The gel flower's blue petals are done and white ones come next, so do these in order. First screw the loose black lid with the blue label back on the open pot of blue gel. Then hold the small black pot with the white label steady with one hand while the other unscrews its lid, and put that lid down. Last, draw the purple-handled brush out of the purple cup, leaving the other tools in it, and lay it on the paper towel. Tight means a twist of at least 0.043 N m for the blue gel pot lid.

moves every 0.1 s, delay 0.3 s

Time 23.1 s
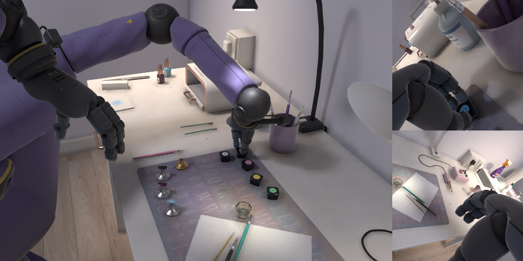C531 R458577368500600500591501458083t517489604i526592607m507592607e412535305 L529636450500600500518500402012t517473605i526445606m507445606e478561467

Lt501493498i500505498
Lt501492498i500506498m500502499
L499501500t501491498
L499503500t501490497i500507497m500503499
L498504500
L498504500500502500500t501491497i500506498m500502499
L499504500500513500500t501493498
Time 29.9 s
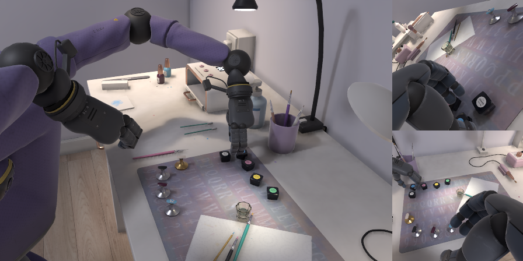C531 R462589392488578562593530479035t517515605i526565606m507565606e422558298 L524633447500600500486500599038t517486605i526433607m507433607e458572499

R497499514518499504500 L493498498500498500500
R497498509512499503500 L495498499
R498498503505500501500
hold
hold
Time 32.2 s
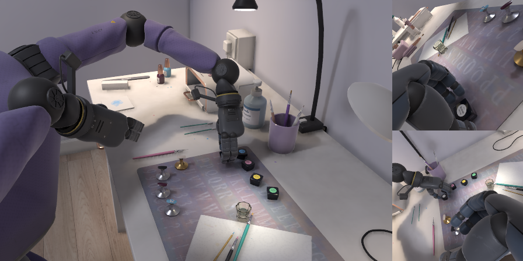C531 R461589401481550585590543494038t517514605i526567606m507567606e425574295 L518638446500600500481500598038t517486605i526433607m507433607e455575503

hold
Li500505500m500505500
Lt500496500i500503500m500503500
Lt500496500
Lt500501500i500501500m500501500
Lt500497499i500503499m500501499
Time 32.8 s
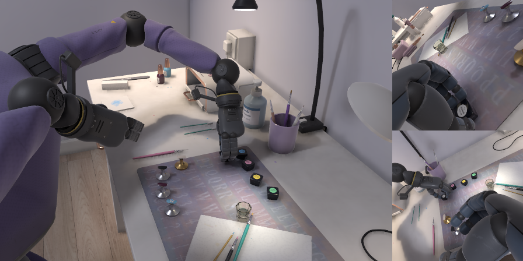C531 R460589401481550585590543494038t517514605i526567606m507567606e425574295 L519638446500600500481500598024t517481605i526441607m507441607e455575503

hold
Lt500495499i500504499m500502499
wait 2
R497497505508500502500 L498494500
R497496509515499504500 L498489500
R497496510518499504500 L498482499
R496494509519500505500 L497476498
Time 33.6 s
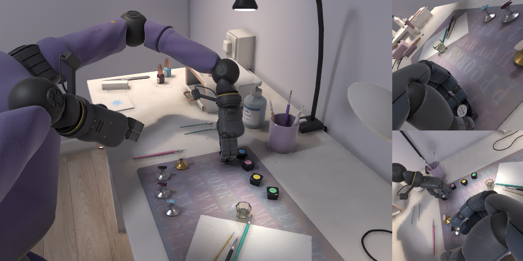C531 R460588401481549585590543495038t517514605i526567606m507567606e425574295 L519638446500600500481500598022t517480605i526443606m507443606e455575503

R495493507519500505500 L493471493500498500500
R496493505518500505500 L487468487500495500500
R497492504518500505500 L481464480500493500500
R496492503518500505500 L476462474500491500500
R496491501518500505500 L474462471501490500500
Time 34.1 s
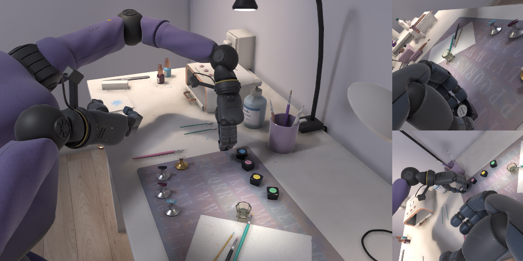C531 R459585407477515596585550512038t517514605i526567606m507567606e424588294 L517627444500600500479500598022t517480605i526443606m507443606e453575504

R497491500518499505500 L473462470500490500500
R497491498518500506500 L474461470500490500500
R496491497518500506500 L474462471500490501500
R496491495518500505500 L474462471500490501500
R497492493518500505500 L474462470500490500500e506471488
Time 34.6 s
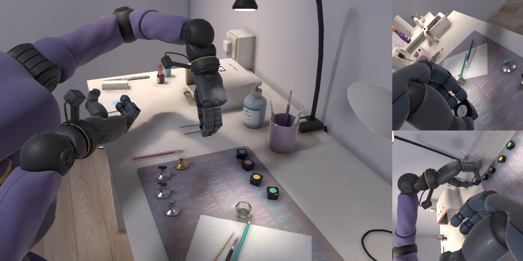C531 R458580407477480595580552530038t517514605i526567606m507567606e422603295 L504607429501600500463500593022t517480605i526443606m507443606e450573506

R497492491519500505500e490522502 L474461470500490500500
R497492490519500505500 L474462470500490501500
R496492489518500505500 L474461471499490500500
R496493488518500505500 L474463471499490500500
R496494486518500505500e492508495 L477466473500491500500
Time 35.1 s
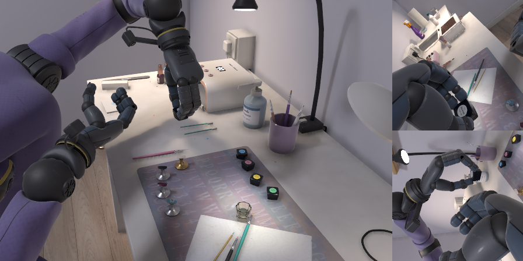C531 R458575403481446582575546547038t517514605i526567606m507567606e417618297 L491586412500600501446500584022t517480605i526443606m507443606e452559501

R496494484518500505500 L480470477500493500500
R496495483518501505500e498492486 L483475481500494500500
R495496482518501504500e495501492 L486480485500495500500e498482484
R494497481519500504500 L490486489499496500500
R495498480519500504500 L494490493
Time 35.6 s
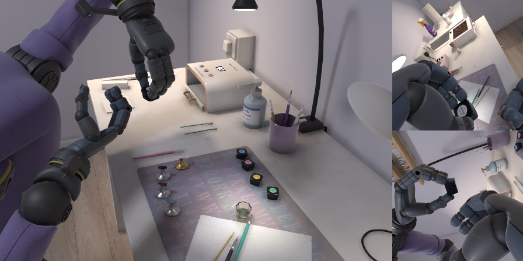C531 R457572395488420559571535561038t517514605i526567606m507567606e412624295 L479568398500600500433500574022t517480605i526443606m507443606e449538490

R494500479518501503500 L496494497500499500500
R494502477518501503500 L497497499
R493503476519501503500
R494504477519501503500
R500505486516501502500
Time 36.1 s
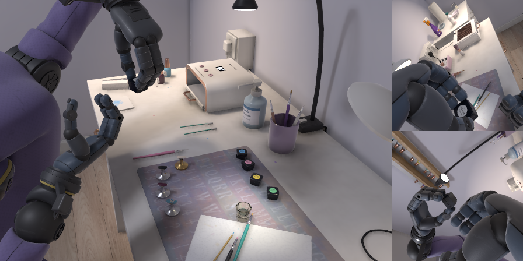C531 R455571383495404529570517569038t517514605i526567606m507567606e407628293 L476563394500600500429500571022t517480605i526443606m507443606e448531485

R509507499512501501500
R521508516
R531508529502500500500
R532506532e526485532
R527504529e526479526
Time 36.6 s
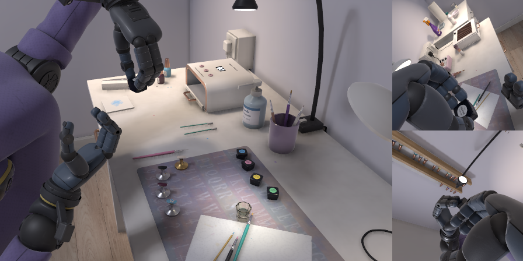C531 R457575376500400500571500571038t517514605i526567606m507567606e403635297 L476563394500600500429500571022t517480605i526443606m507443606e448531485

R522500523e523477520
R517496518e518479516
R512495512e513484511
R507495507e508488507
R503497503e504494503
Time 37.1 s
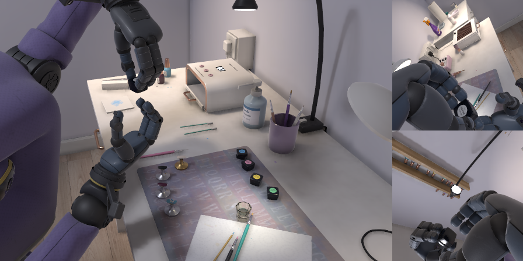C531 R473578391499400500571499571038t517514605i526567606m507567606e416627312 L476563394500600500429500571022t517480605i526443606m507443606e448531485

R499498501e501498501
hold
hold
hold
R498495500
R497492500 Lt501495500
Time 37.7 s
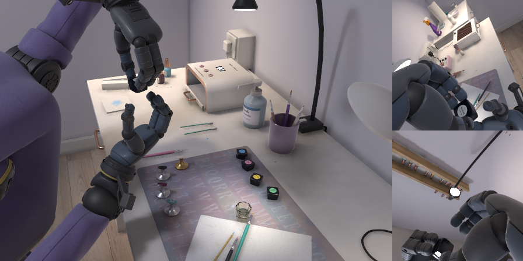C531 R476577394500400500570500571038t517514605i526567606m507567606e420621316 L476563394500600500429500571022t517480605i526443606m507443606e448531485

R496490500
R496489500e504493496
R497489500e505489496
R498491500e504490497
R498492500e503494498
R498494500e502497499
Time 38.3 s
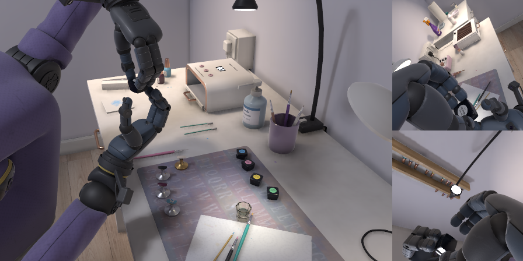C531 R475573394500400500571500571038t517514605i526567606m507567606e421620316 L476563394500600500429500571021t517480606i526443606m507443606e448531485

hold
R498497499500500500500
hold
hold
Rt500506500i500494500m500494500
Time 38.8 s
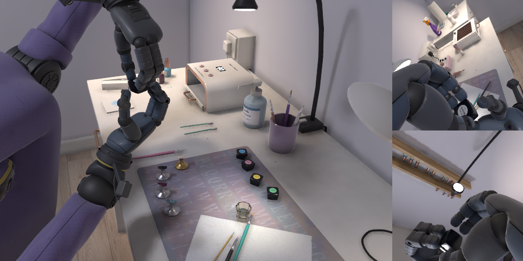C531 R475570394500400500571500571038t517514605i526567606m507567606e422617315 L476563394500600500429500571021t517480606i526443606m507443606e448531485

Rt500512500i500488500m500488500
Ri500488500m500488500
Rt500501500i500499500m500499500
Rt501506498i500497498m500499499
Rt501514496i500492496m500497498
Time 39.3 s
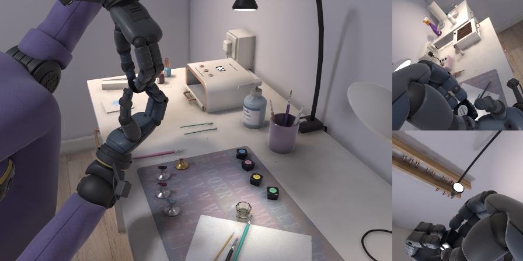C531 R475570394500400500571500571022t517521605i526559606m507559606e422617315 L476563394500600500429500571021t517480606i526443606m507443606e448531485

Rt502518495i500488495m500494498
Rt501516495
Rt501517495i500487495m500493498
hold
hold
L499499499500497500500t500494498m500502500
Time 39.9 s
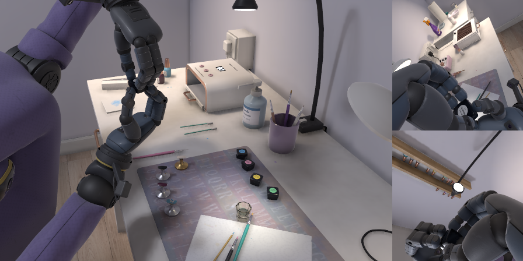C531 R475570394500400500571500571018t517524605i526557606m507557606e422617315 L476563394500600500429500571021t517480606i526443606m507443606e448531485

L499500499500494500500t500492498i500505499m500503500
L498500500500490500500t500491498
L498500500500487500500t501490498i500507498m500504499
L499500500500485499500
L499500500500484499500t502494499i500505499m500503500
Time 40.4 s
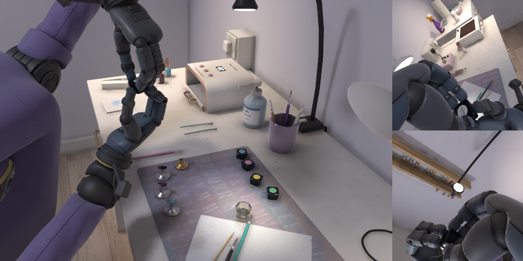C531 R475570394500400500571500571018t517524605i526557606m507557606e422617315 L476563394500600500425500566020t517479605i526443607m507443607e447530484

L499499500500483500500
L499499500500482500500
L499500500500479500500e500490485
L498500500501477500500e508494483
L499500500501478500500e511497482
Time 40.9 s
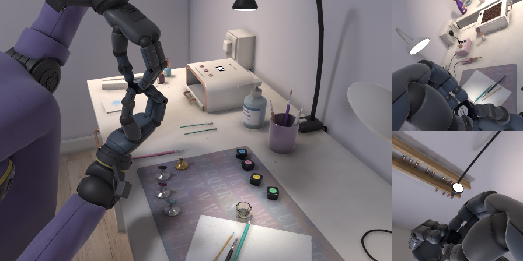C531 R475570394500400500570500571018t517524605i526557606m507557606e422617315 L476563394500600499409500542020t516479605i526444607m507444607e442524480

L499500500500478500500e513499482
L498499500500473500500m500502499e513497478
R498497500 L498499500500469500500e507491472
L498499499500471499500e509495474
L498498500500477499500e520506479
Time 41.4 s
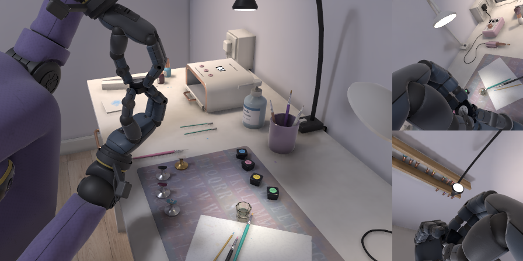C531 R475570394500400500571500571017t517524605i526557606m507557606e422617315 L476563394500600500400500501020t517479606i526444607m507444607e444521472

L499499500500487500500
hold
hold
Lt501495499i500503499
Lt500498500i500501500m500501500
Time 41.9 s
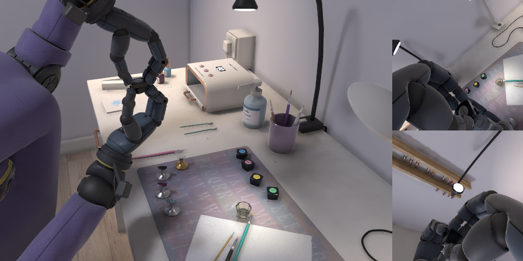C531 R475570394500400500571500571017t517524605i526557606m507557606e422617315 L476563394500600500407500462019t517479606i526444607m507444607e450520462

L499499499t500501500i500499500m500499500e505503498
Lt500503500i500497500m500497500
Lt500505500i500495500m500495500
Lt500507500i500492500m500492500
Lt500505500i500494499m500494499
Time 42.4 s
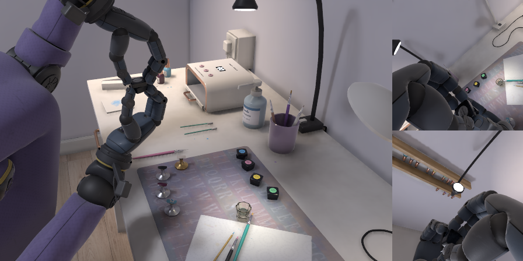C531 R475570394500400500571500571018t517524605i526557606m507557606e422617315 L476563394500600500407500462022t517480606i526443607m507443607e451520462

Lt500501500i500497499m500497499
Lt500498500
Lt500498500
hold
L498498500
L498497500
L499494500
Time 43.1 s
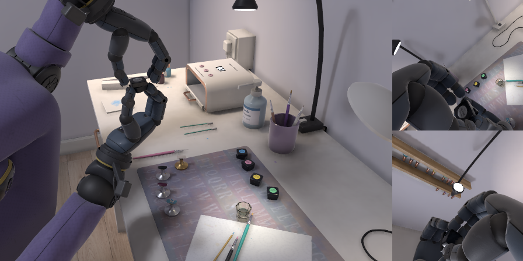C531 R475570394500400500571500571018t517524605i526557606m507557606e422617315 L476563394500600500407500462033t517484606i526435606m507435606e451521462

L499492499500502500500
L498494499500513500500e507508508
L498497499500526500500
L499499500500538500500
L499499499500546500500
L498499499500550500500e516535532
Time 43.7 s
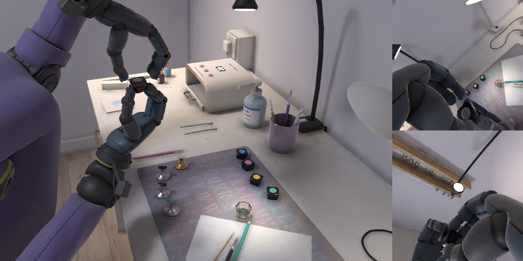C531 R475570394500400500571500571018t517524605i526557606m507557606e422617315 L476561394500600500405500470033t517484606i526435606m507435606e451522464

L498499499501551500500
L498499499501550500500
L498498499500549500500e513529513
L498498499500548500500
L498499500500548500500
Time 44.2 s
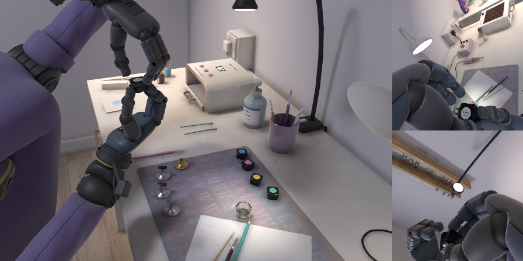C531 R475570394500400500571500571018t517524605i526557606m507557606e422617315 L476561394500600500414500551033t517484606i526435606m507435606e458537480

L497498499500549500500e516517492
L498498500500549500500
L498499500501549500500
L498498500500550499500e520508472
L498498500500551499500
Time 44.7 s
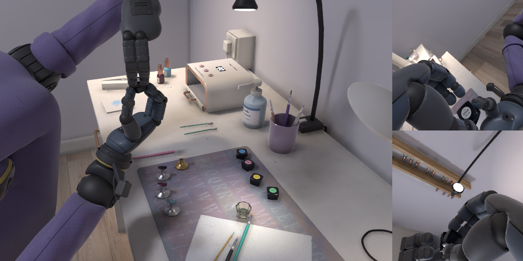C531 R475570394500400500571500571018t517524605i526557606m507557606e422617315 L475561394499600500488500599033t517484606i526435606m507435606e465549483

L498499500500551500500
L498499500500545500500
L498499500500536500500
L498498500500523499500
hold
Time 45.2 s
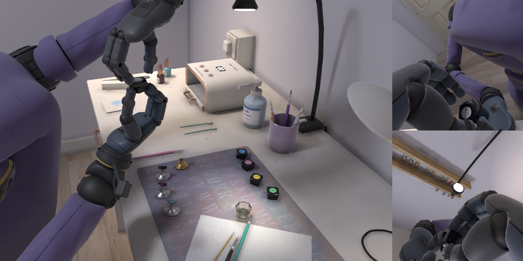C531 R475570394500400500571500571018t517524605i526557606m507557606e422617315 L475561394499600500573500568033t517484606i526435606m507435606e474552467

hold
L499499500
hold
hold
L498500499
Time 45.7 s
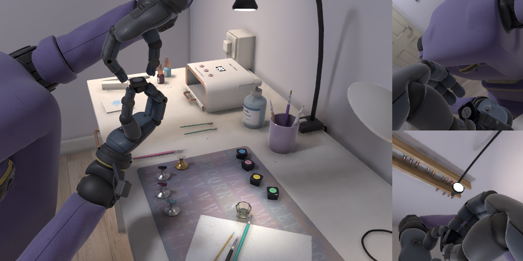C531 R475570394500400500571500571018t517524605i526557606m507557606e422617315 L475561394500600500593500538033t517484606i526435606m507435606e477551459

hold
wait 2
Rt500518494i500488496 L498503500t500495500i500505500m500505500
L498508500
L498506499t500495500i500505500m500505500
Lt500496500i500504500m500504500
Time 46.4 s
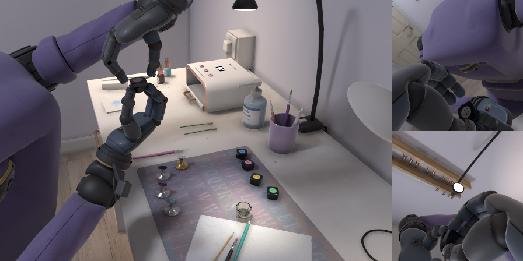C531 R475570394500400500571500571018t517524605i526557606m507557606e422617315 L475561394500600500593500538033t517484606i526435606m507435606e477551459

L498499499t500498500i500501500m500500499
Lt500497499
Lt500495499i500502500m500501500
Li500503500
hold
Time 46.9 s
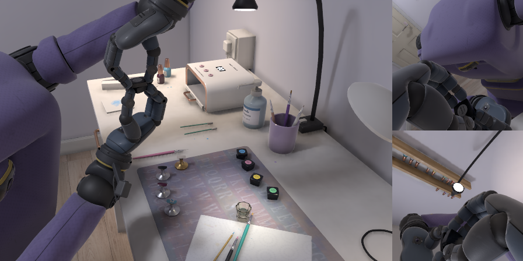C531 R475570394500400500571500571017t516524605i526557606m507557606e422617315 L475564394500600500592500538023t517480606i526441606m507441606e477552460

L498499499500498500500
L498499499500488500500
L498499499500475500500
L498498500500462500500
L499498499500453500500
L499499499500449500500e484500533
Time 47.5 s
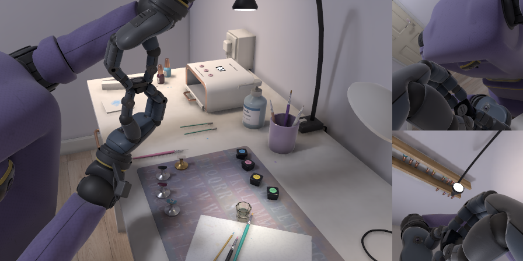C531 R475570394500400500571500571017t516524605i526557606m507557606e422617315 L475564394500600500589500545022t517479606i526442607m507442607e476552462

L499499499500449500500
L499499499500450500500
L498498499500451500500e484491517
L499498499500452500500
L500499499499453500500
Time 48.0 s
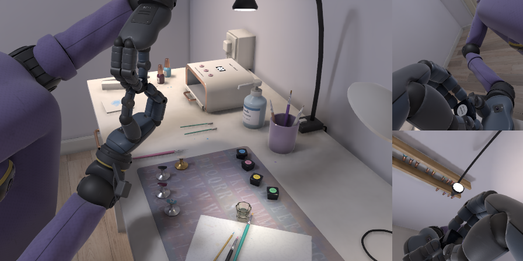C531 R475570394500400500571500571017t516524605i526557606m507557606e422617315 L475563394500600500525500597022t517479606i526442607m507442607e468551479

L499499499500452500500e489480497
L499498500500451500500
L499498499500451499500
L499499500500450499500e490468474
L499499500499449500500
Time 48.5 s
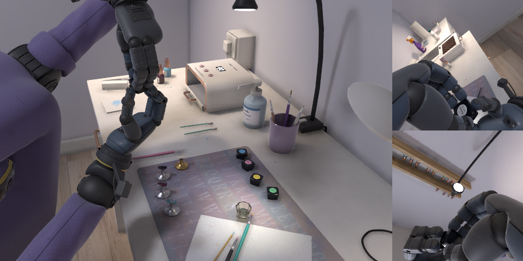C531 R475570394500400500571500571017t516524605i526557606m507557606e422617315 L476563394500600500440500580022t517479606i526442607m507442607e459543484

L499499500499449500500e490469463
L498498500500454500500
L498498500500462499500e496484468
Rt502517494 L499499500500476499500e505496478
L499499499500490500500
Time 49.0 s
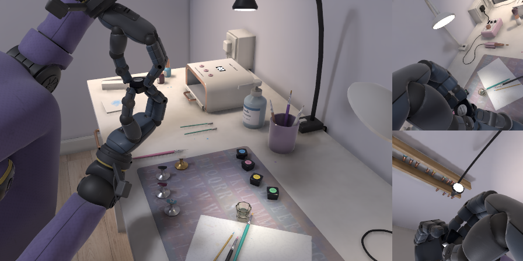C531 R475570394500400500571500571017t516524605i526557606m507557606e422617315 L476563394500600500400500498022t517479606i526442607m507442607e453525470

hold
hold
L499499500t501496499
Lt501498500i500501500
Lt500501500i500499500m500499500
